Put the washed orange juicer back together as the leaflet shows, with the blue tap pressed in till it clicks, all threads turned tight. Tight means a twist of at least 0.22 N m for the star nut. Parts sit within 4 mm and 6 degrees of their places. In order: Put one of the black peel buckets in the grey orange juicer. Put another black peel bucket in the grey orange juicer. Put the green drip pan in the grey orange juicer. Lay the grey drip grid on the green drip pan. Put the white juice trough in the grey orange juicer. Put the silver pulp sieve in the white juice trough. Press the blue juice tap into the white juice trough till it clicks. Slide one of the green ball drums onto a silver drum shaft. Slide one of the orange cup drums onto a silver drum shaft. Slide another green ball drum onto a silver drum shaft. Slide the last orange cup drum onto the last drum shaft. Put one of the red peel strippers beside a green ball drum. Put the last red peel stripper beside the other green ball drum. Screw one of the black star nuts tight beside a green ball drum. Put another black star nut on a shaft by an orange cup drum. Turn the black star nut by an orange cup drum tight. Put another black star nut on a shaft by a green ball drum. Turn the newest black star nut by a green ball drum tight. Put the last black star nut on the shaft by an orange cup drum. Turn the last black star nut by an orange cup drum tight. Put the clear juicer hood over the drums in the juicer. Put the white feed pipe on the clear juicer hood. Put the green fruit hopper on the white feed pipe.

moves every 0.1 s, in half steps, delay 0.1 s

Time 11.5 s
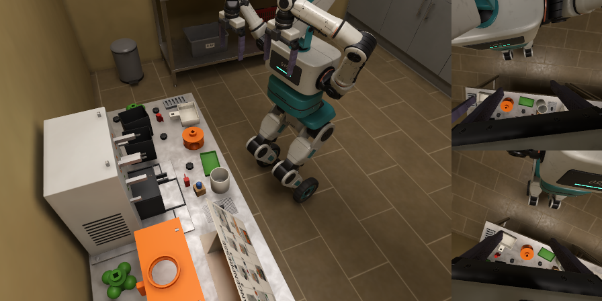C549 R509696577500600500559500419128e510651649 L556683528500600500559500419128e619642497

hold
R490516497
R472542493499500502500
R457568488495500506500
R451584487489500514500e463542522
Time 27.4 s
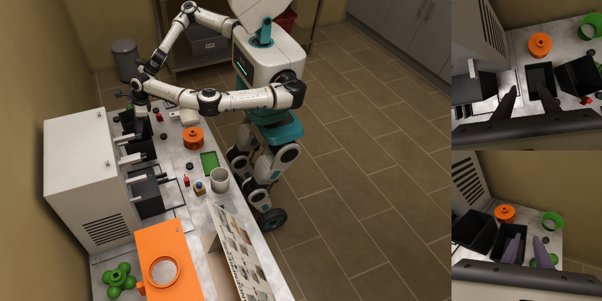C549 R382751555439571464449500586034e458678641 L404749496476597492468500595035e488681469

L498508500
hold
hold
hold
L503520496
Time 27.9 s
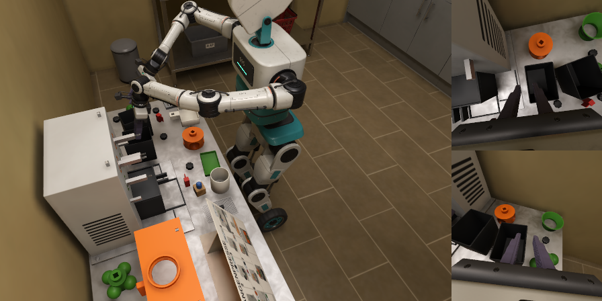C549 R382751555439571464449500586034e458678641 L404750496475597492468499595034e488681468

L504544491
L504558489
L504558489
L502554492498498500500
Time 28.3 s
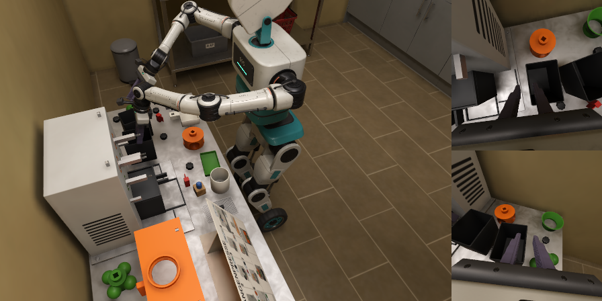C549 R382751554439571464449500586034e458678641 L404760494475597492468499595034e489687467

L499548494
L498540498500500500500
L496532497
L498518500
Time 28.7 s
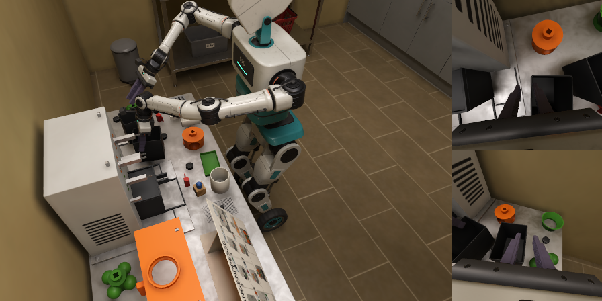C549 R382751555439571464449500586034e458678641 L404770493476597492467500595034e489692469

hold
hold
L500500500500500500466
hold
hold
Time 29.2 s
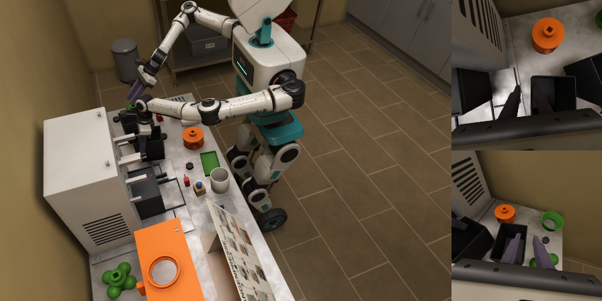C549 R382751555439571464449500586034e458678641 L404771493476597492468500595034e489692469

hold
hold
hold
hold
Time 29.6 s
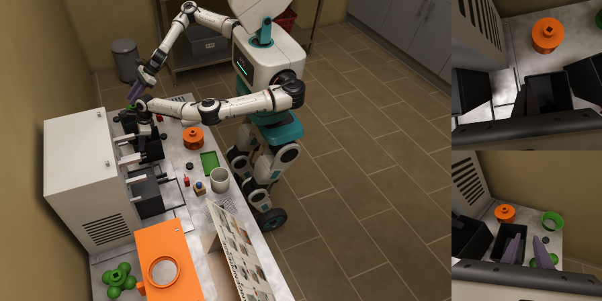C549 R382751555439571464449500586034e458678641 L404771493476597492468500595002e489692469

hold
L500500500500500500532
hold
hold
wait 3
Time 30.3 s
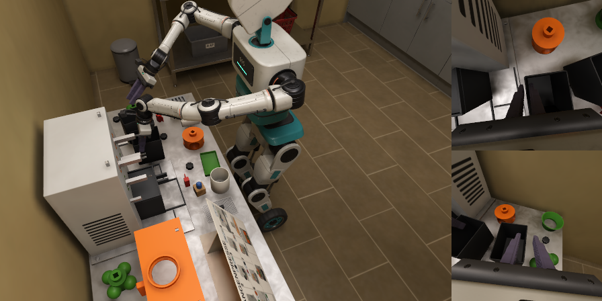C549 R382751555439571464449500586034e458678641 L404771493476597492468500595034e489692470

hold
hold
L502486500
L504464501
L504446501
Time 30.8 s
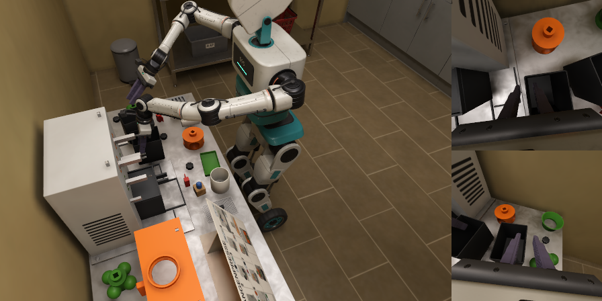C549 R382751555439571464449500586034e458678641 L404769493475597492468500595034e489690468

L506438503
L506438501
L506442501
L504456501
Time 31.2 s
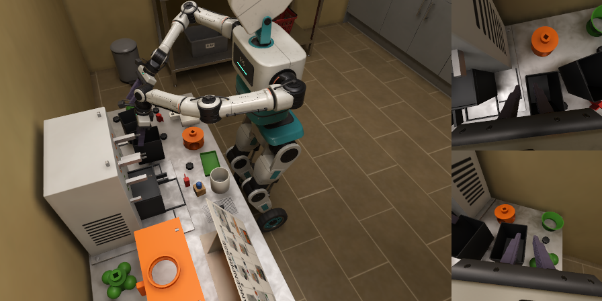C549 R382751555439571464449500586034e458678641 L405757493475597492468500595034e489685465

L502470500
L502484500
L502494500
hold
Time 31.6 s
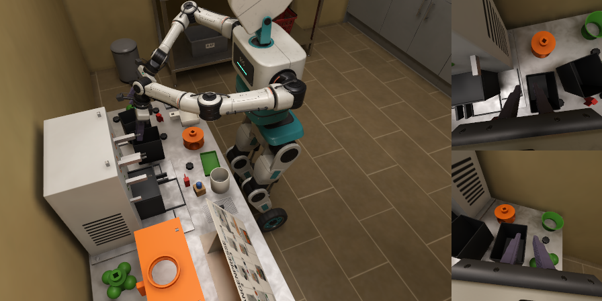C549 R382751555439571464449500586034e458678641 L406750493475597492468500595034e489681464

hold
R506494489499514496500 L516490479502494500500
R515488476498528491500 L535480454504488503500
R523482466496540487500 L551476428505482505500
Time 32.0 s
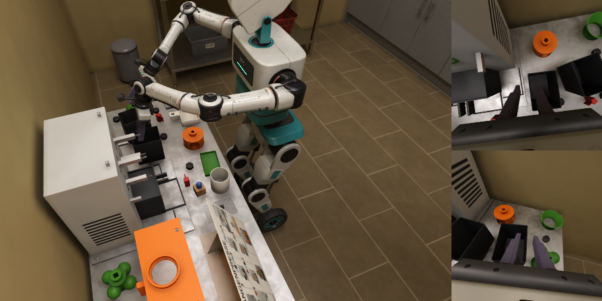C549 R384750552438572469458503591034e456678638 L410748489475596492463499593034e492679456

R526482460495548485500e462486433 L561482416507478505500
R529482457493552482500e459482417 L569488408509474504500
R531484455493554482500e463482409 L572492402509474504500
R534486454494556480500 L572494400509474504500
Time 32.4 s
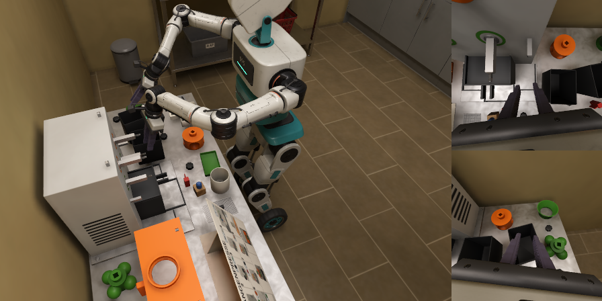C549 R390746543440579489496511599034e447675621 L424744469472596493447491585034e506677432

R536488452496556481500 L572496402507474503500
R538492450496556481500 L574500402507474503500
R538496450493556482500 L574502400507474503500
R536500450493556482500 L574502400507474503500
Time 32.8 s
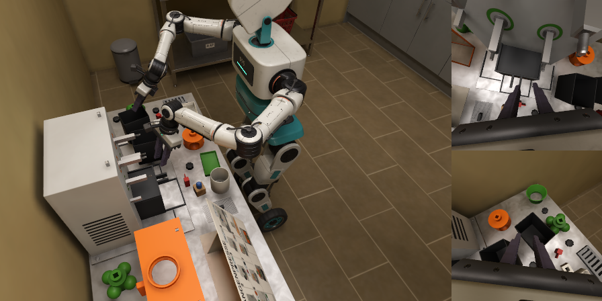C549 R398744532452587509540512591034e443674599 L440744447469595493432484572034e526678415

R537502448493554482500 L572504404507474503500
R539508448493554482500 L566506413507476503500
R539512448493554482500 L560504422507478503500
R536514452495550483500 L549502436506482501500
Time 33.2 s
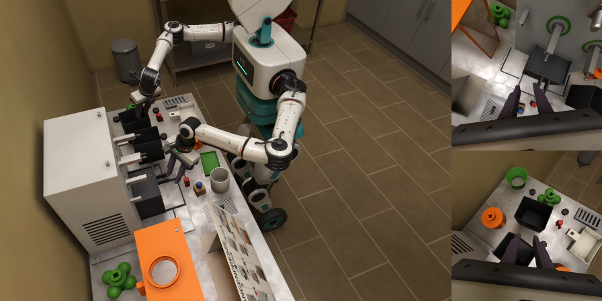C549 R407745521471593521575508566034e444677579 L455745428467594492421477557034e548680407

R533516457495544485500 L540504451504488501500
R525518466496536489500 L527504467502492500500
R517516475496528491500 L516502481500494500500
R511512484497520495500 L506500491
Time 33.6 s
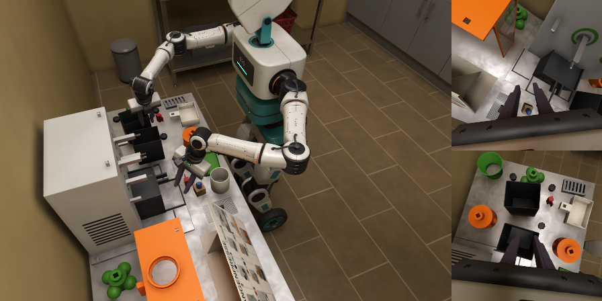C549 R413749513487596524591501542034e448681567 L461745420467594492418475551034e556681405

R506508491498512498500
R503504494 L500500500500500500500
hold
hold
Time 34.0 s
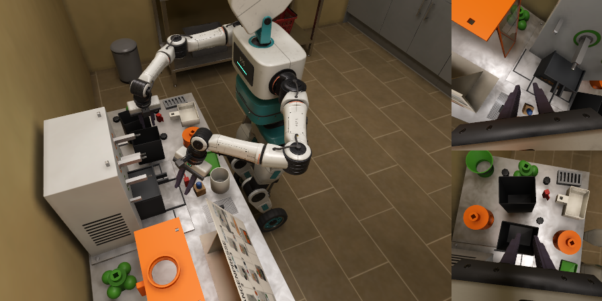C549 R414750511490596524593500537034e449681565 L462745419467594492417475550034e557681405

hold
R489494512500486502500 L483496525498506500500
R479488526501470504500 L467492553496514497500
R470484539503458507500 L453490574495518495500
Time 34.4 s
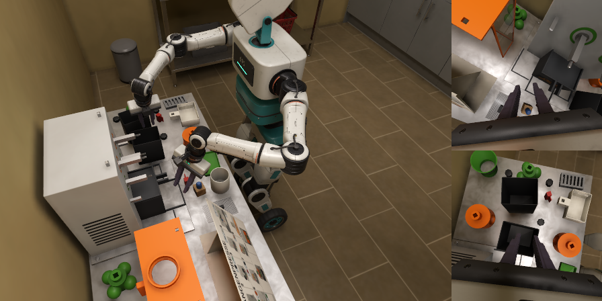C549 R411749514486596523588502547034e447680569 L458744425467594492420476555034e552681406

R466484546502452509500 L444490587493522495500e412482524
R464482550502446509500 L438492596491524494500e404480530
R461484552504444509500e486476581 L437494602491524494500e400488544
R461488552504444509500 L435498603493526495500e401494550
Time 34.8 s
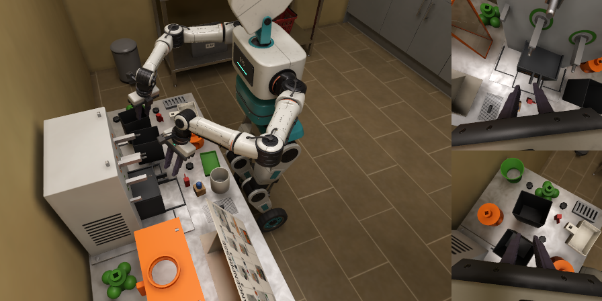C549 R404745525471594517563506578034e443676586 L445743446470595492430484569034e530678413

R461490552504444509500 L435500602493526497500e405490559
R461494554502444509500 L435502602493526497500e410496566
R463496554503442507500 L435504601493526495500e412500577
R462500550504442509500 L437508602493526495500e418498584
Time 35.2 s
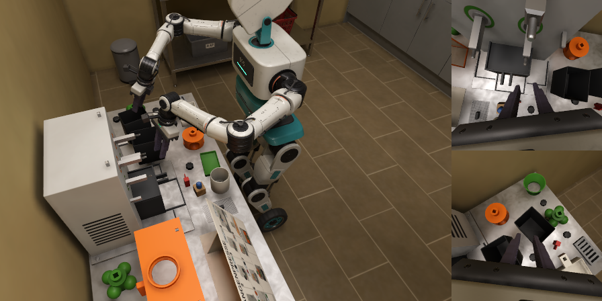C549 R396743535461592505529507595034e443675601 L433743465472596492442490581034e514677424

R464506550504444509500 L438510598493524497500
R464508548502444509500 L440512590493522497500
R465512546502444509500 L448516579494522497500
R467518543504448509500 L457518563496518499500
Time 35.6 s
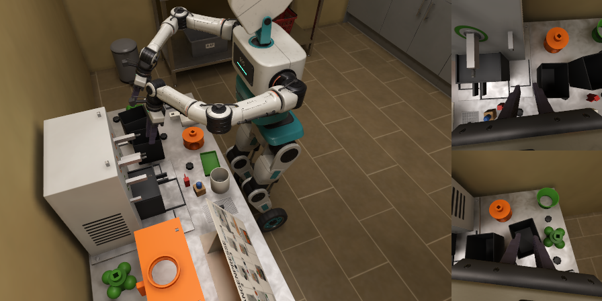C549 R387745547455589487481504598034e448677623 L418746488476597491460498591034e495678449

R470518537505452507500 L466518546496514499500
R476516528503462507500 L478516530498508500500
R482516521501470506500 L488512518500504500500
R489512512502480502500 L495506507500502502500
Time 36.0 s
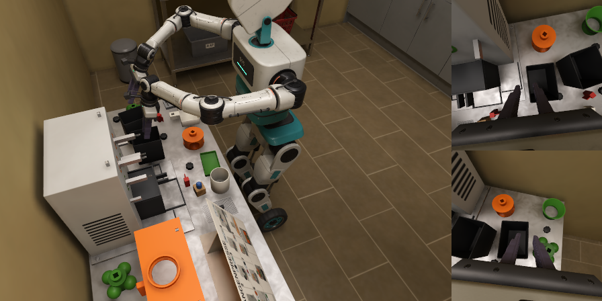C549 R382749553456587477455501589034e451679631 L413749495476597491466500594034e491680457

R493506507502488502500
hold
R500502502500498500500
hold
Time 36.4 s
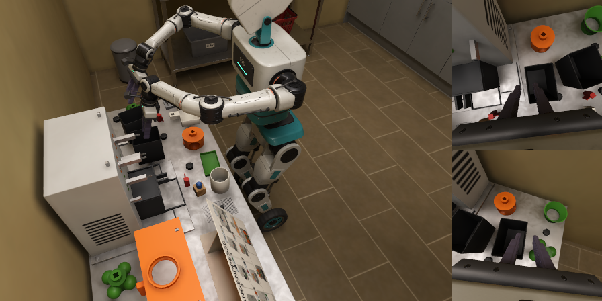C549 R381750554457586474447500585034e453680633 L413750496475597491467500594034e491680458

hold
L499522504
L498544510
L497558514
